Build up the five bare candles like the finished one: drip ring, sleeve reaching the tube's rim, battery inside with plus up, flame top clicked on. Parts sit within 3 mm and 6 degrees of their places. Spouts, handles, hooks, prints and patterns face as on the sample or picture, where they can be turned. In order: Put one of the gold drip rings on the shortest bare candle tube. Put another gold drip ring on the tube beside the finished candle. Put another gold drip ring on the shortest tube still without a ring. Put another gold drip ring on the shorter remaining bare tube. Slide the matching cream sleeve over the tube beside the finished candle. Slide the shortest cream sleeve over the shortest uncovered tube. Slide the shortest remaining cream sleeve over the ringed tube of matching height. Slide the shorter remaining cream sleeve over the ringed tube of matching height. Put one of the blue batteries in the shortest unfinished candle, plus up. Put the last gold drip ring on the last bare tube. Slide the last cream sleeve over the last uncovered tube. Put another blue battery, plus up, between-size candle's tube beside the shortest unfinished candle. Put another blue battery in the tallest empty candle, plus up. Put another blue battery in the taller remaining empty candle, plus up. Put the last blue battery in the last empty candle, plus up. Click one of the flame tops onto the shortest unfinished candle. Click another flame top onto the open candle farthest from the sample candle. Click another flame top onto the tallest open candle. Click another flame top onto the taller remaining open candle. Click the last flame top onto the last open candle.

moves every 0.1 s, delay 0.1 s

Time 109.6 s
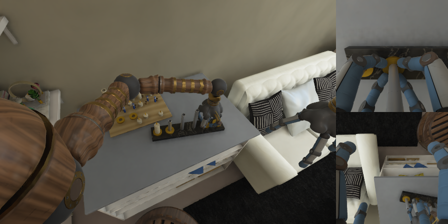C550 R626633327501600501407501538196t500390679i609500679m500609679r391500679e667552231 L555691388500600499443499418037t500532676i529500676m500475675r474500675e453605370 E522550

Li509500502m500489503r487500504
Lr494500502
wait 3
L499499499r501500500
hold
hold
L499488499t500502500i501500500m500498500r499500500
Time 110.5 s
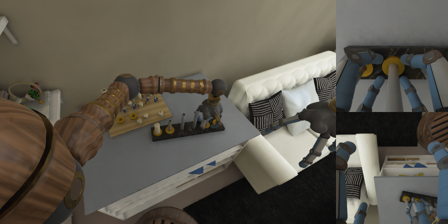C550 R626633327501600501407501538196t500390679i609500679m500609679r391500679e667552230 L555691388500600500443500418059t500540679i540500679m500461679r460500679e453605370 E522550

L499476499
L499462500e500481506
L499452500e500474508
L498447499e500475507
L498447499e500475506
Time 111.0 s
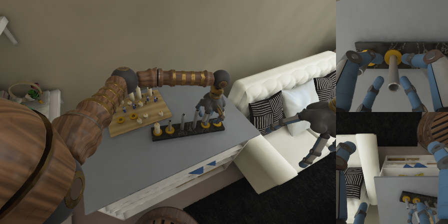C550 R626633327501600501407501538196t500390679i609500679m500609679r391500679e667552230 L555676388500600500443500418063t500542679i541500679m500459679r459500679e452597373 E522550

L494447500e498473506
L487449501e492476505
L475455502e481479504
L464465502e470485502
L454481503e460495499
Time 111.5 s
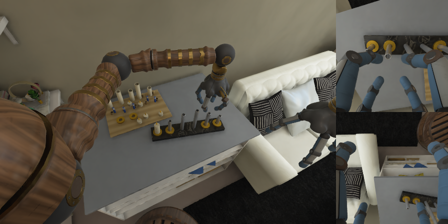C550 R626633327501600501407500538196t500390679i609500679m500609679r391500679e666552231 L547646388500600500443501418063t500542679i541500679m500459679r459500679e441582376 E522550

L448496505e455503496
L446508505e453507493
L447513504e454510490
L448514504e456510488
L448515504e457509486
